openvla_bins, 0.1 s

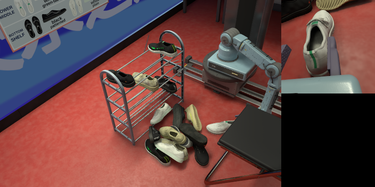R 718 174 1935, -97 18 17, 0 -68 74, 72. Base. Camera 1593, -10 -73 -67

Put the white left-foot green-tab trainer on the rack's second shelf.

123 134 134 128 128 128 255 128 128 128
